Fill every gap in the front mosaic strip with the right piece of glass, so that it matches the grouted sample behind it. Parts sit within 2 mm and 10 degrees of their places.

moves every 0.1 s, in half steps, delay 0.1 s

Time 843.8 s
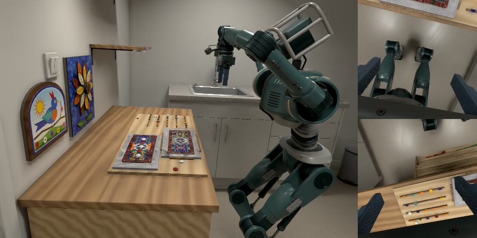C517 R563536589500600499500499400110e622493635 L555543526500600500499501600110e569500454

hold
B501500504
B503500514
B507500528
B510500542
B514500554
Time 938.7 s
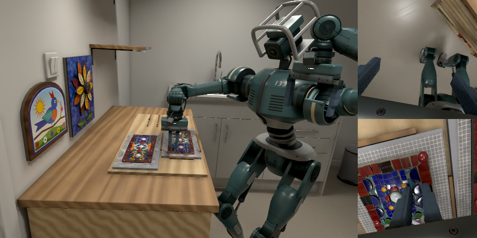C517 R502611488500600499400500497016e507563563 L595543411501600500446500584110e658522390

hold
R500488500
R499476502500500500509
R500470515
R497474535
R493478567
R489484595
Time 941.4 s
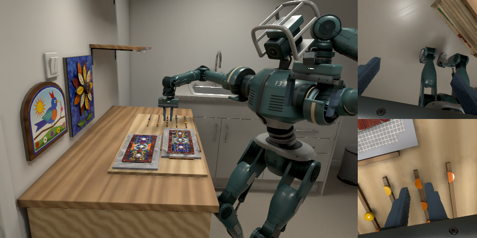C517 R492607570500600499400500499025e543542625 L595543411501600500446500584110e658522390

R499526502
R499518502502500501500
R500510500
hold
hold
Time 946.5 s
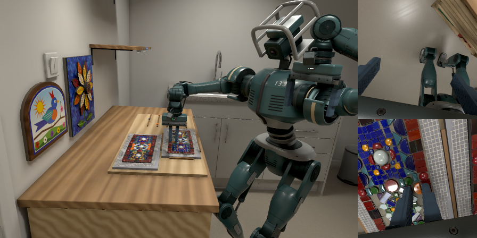C517 R501611504500600500400500501016e509562579 L595543411501600500446500584110e658522390

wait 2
R500488500
R499476504500500500509
R495472515
R490474532
R479478560500498500500
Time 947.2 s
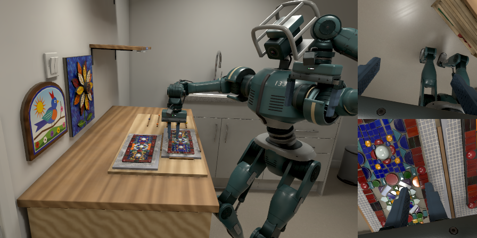C517 R501606506500600500400500501025e509561580 L595543411501600500446500584110e658522390

R470484587
R466492600
R465496602
R465498602
R465500602500498500500
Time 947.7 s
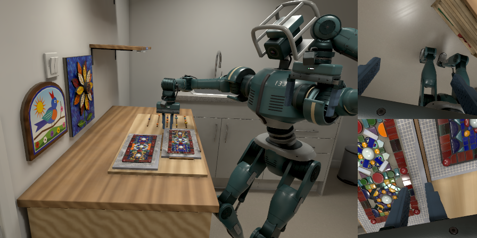C517 R492603529500600499400500500025e517556598 L595543411501600500446500584110e658522390

R465502602
R464502602
R464506602
R465508596
R471512583500498500500
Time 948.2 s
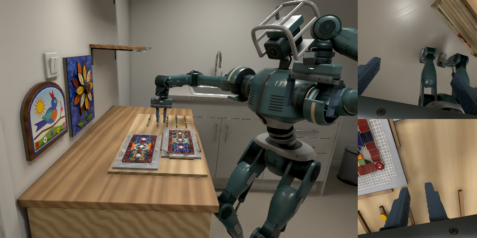C517 R481604559500600499400500499025e531549616 L595543411501600500446500584110e658522390

R477512566
R487510542
R491506520
R498504508
hold
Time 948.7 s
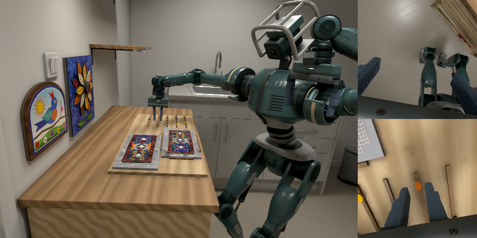C517 R478606569500600499400500498025e534548619 L595543411501600500446500584110e658522390

R500500500
hold
R498502499500500500496
R497514501
R499526502
R499526502502500501500
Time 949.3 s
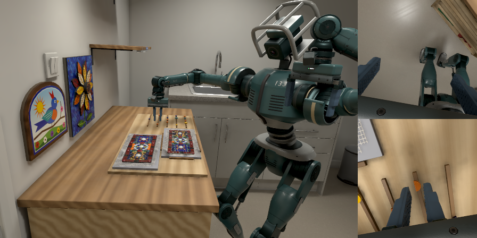C517 R477608570500600499400500498021e534548619 L595543411501600500446500584110e658522390

R499520502
R500510500
R500504500
hold
R500500500500500500480
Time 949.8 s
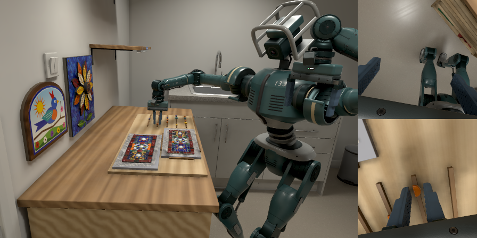C517 R477612570500600500400500498021e534548619 L595543411501600500446500584110e658522390

hold
hold
hold
hold
hold
R500488500
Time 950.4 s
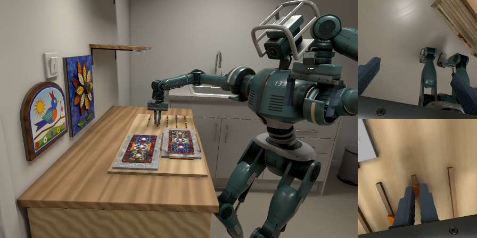C517 R477612570500600500400500498010e534548619 L595543411501600500446500584110e658522390

R503476499
R508468488
R517468474
R531472447500498500500
R546480427
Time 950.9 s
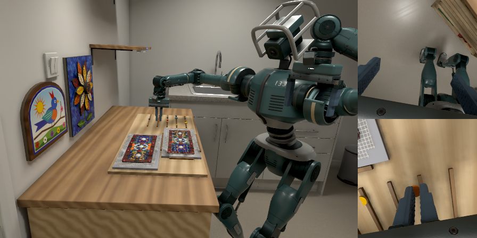C517 R480605566499600500400499498010e534548619 L595543411501600500446501584110e658522390

R552490416501498498500
R553496412501498498500e467510473
R553498414500498500500
R553498414
R554502414500498500500
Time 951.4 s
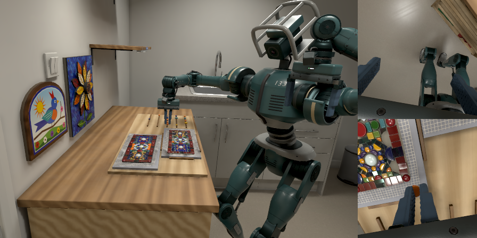C517 R494603544499600500400499496010e527550612 L595543411501600500446501584110e658522390

R554502414500496500500
R553500414
R553500414
R553502414501498498500
R552504416501496498500
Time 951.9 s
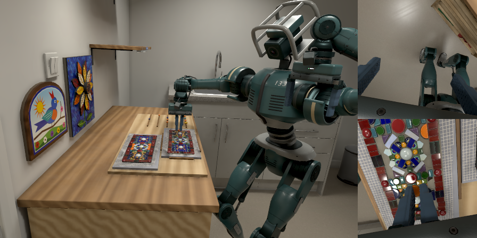C517 R509603521499600501400500494010e516556597 L595543411501600500446501584110e658522390

R543506430
R533506448
R521504467
R510502482498498499500
R504500493
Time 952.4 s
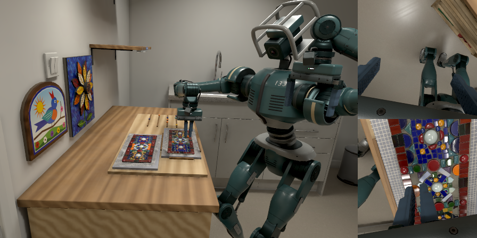C517 R518604506500600501400500493010e510561580 L595543411501600500446501584110e658522390

R501500498
hold
hold
R501512498
R503522499
R503526499
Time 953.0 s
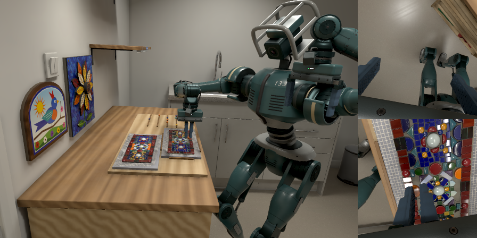C517 R519606505501600500400501492010e510562579 L595543411501600500446500584110e658522390

R501520498498502499500e501502503
R501516498e501498504
R501510498
R500506500
R500504500
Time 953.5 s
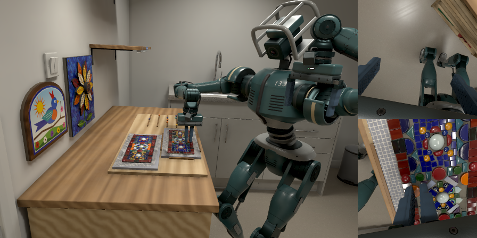C517 R519610505501600499400501493010e510563580 L595543411501600500446500584110e658522390

hold
hold
hold
R500500500500500500510
R500500500500500500506
hold
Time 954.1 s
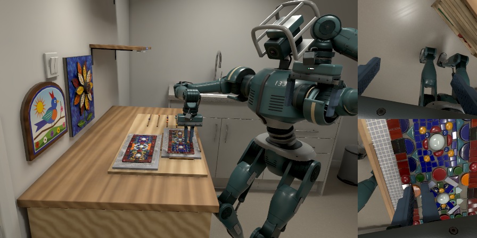C517 R519611505501600499400501493017e510563580 L595543411501600500446500584110e658522390

hold
hold
hold
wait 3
R500488500
R499476504500500500509
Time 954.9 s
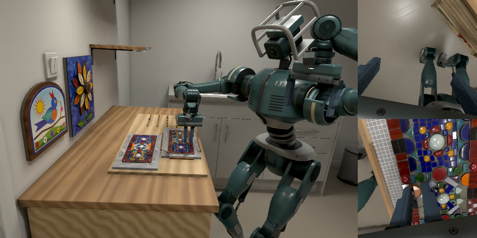C517 R519611505501600499400501493016e510563580 L595543411501600500446500584110e658522390

R495470515
R490474531
R479478560
R470484587500502500500
R465492602
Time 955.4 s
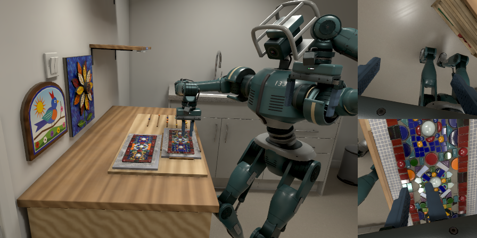C517 R516604514501600499400501493025e514558592 L595543411501600500446500584110e658522390

R465496602500502500500
R466500600
R466500600500502500500
R465500602
R464500602500502500500
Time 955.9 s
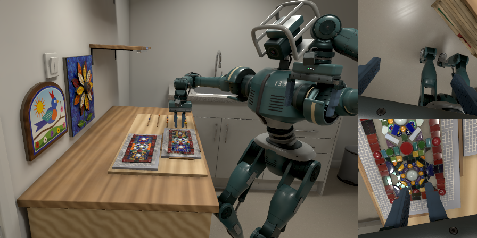C517 R506603541500600499400500495025e530550616 L595543411501600500446500584110e658522390

R464502602
R464502600502502501500
R466506600502504501500
R467508597
R471510585500502500500
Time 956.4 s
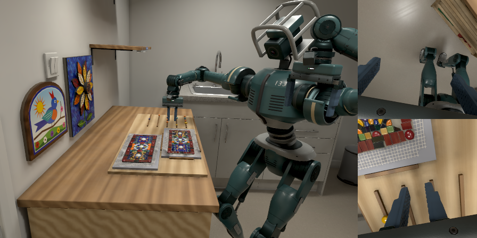C517 R497604566500600499400500497025e543542625 L595543411501600500446500584110e658522390

R478512564e524494512
R485510539
R491508520
R497504510
hold
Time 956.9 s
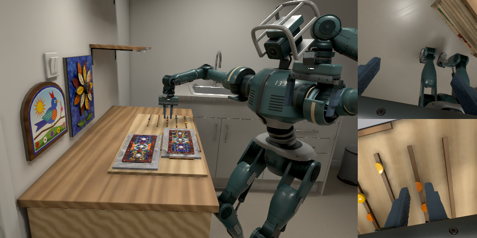C517 R491606581500600499400500498025e549540628 L595543411501600500446500584110e658522390

hold
hold
R499514502500500500496
R497528501
R497528501502502501500
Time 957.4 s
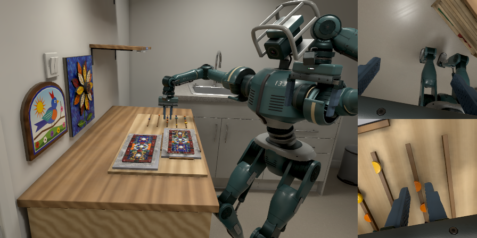C517 R491608581500600500400500498021e549540628 L595543411501600500446500584110e658522390

R497518501
R499510502
hold
hold
R501500498500500500480
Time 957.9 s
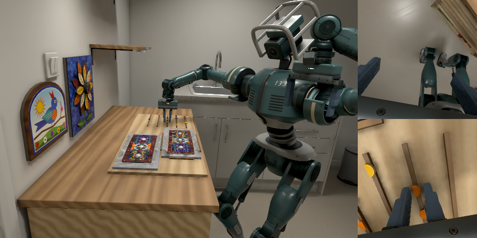C517 R491612582500600500400500498021e548540628 L595543411501600500446500584110e658522390

hold
R500500500
hold
hold
hold
R500488500
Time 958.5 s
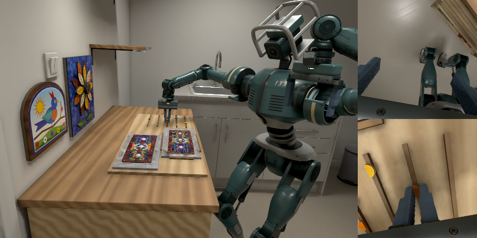C517 R491612582500600500400500498010e548540628 L595543411501600500446500584110e658522390

R503476499
R506468487
R511468472
R520472443
R530480419
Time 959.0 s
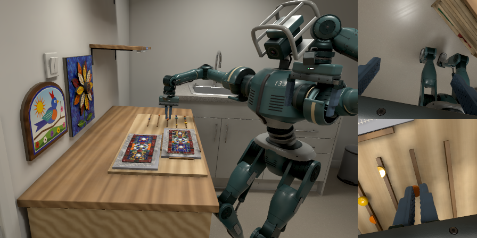C517 R493605577499600500400499499010e548540628 L595543411501600500446500584110e658522390

R534488406
R535496404
R534500406
R536500406
R533500408
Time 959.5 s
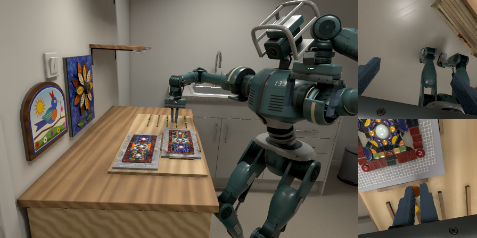C517 R502603553500600500400500499010e537546621 L595543411501600500446501584110e658522390

R534500406
R534500406e437530434
R534500406e438526424
R534502406e441526414
R533504408
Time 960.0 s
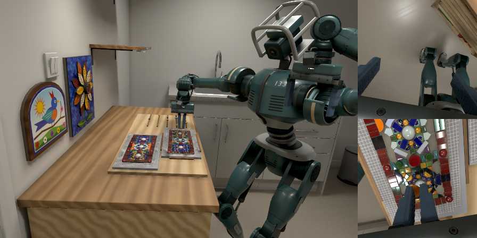C517 R512603528500600500400500499010e521554605 L595543411501600500446501584110e658522390

R529504423500502500500
R523504442
R514504462
R507504479
hold
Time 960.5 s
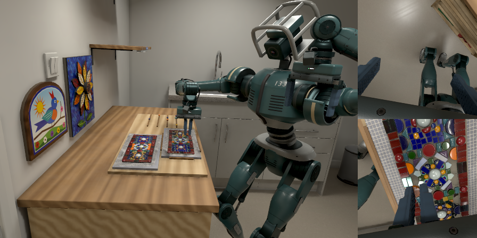C517 R518604511500600500400500500010e511560585 L595543411501600500446501584110e658522390

R501500498
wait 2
R501512498
R501522496
R503526497
R501522498498500499500
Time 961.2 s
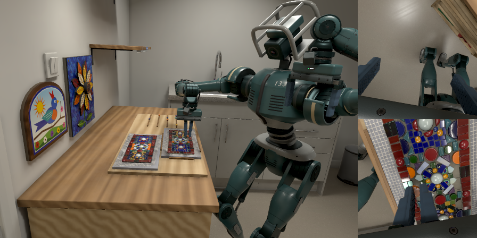C517 R518606511500600500400500499010e511561585 L595543411501600500446500584110e658522390

R500516500
R500512500
hold
R500504500
hold
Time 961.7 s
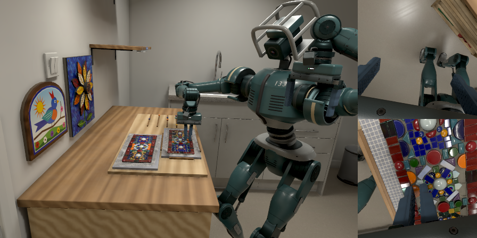C517 R518610511500600499400500499010e512563586 L595543411501600500446500584110e658522390

hold
hold
R500498500500500500510
R500500500500500500506
hold
R500500500
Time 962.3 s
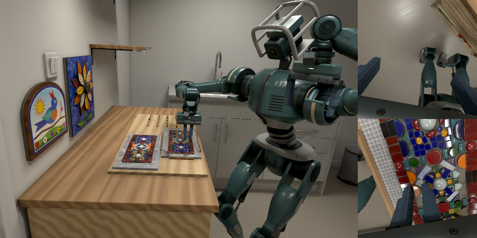C517 R518611511500600499400500499016e512563586 L595543411501600500446500584110e658522390

hold
hold
R500488500
R499476502500500500509
R496472513
R491474529
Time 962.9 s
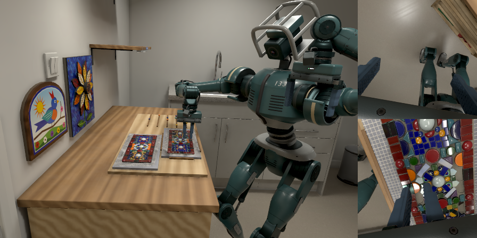C517 R518607511500600499400500499024e512562586 L595543411501600500446500584110e658522390

R482478557
R476484583
R472492596
R472496596
R470500595
